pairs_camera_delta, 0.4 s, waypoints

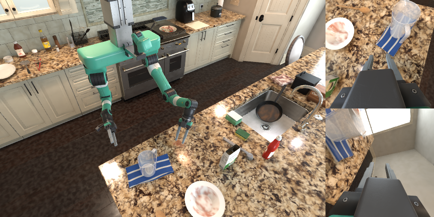R -303 211 1151, 37 71 -60, -28 -53 -80, 34. L 109 204 1195, -27 94 21, -87 -34 37, 37. Base. Camera 1159, 0 -73 -69

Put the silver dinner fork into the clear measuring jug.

R: position x=+0 y=+0 z=+0 rotation rx=+0.0 ry=+0.1 rz=+0.1 | L: position x=+126 y=-57 z=+62 rotation rx=-0.8 ry=-13.7 rz=-11.0
